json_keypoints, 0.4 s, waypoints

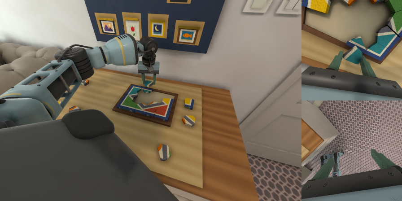R 376 -446 333, 0 0 -100, 0 -100 0, 110. L 597 440 66, 2 0 -100, -61 80 -1, 50. Base. Head 43 46. Camera 197 55 476, 51 48 -71, 68 -73 0
{"right": {"points": [376.0, -446.1, 452.9, 376.2, -381.0, 333.0, 376.2, -511.0, 332.9]}, "left": {"points": [595.4, 439.9, 186.0, 576.0, 468.2, 65.7, 618.5, 412.3, 66.2]}, "base": [0.0, 0.0, 0.000], "head": [0.749, 0.796]}

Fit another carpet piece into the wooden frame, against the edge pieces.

{"right": {"points": [376.0, -446.0, 453.0, 376.2, -381.0, 333.0, 376.2, -511.0, 333.0]}, "left": {"points": [536.7, 429.8, 179.1, 535.8, 463.4, 59.0, 539.9, 395.5, 59.3]}, "base": [0.1, -0.2, 0.000], "head": [0.745, 0.796]}
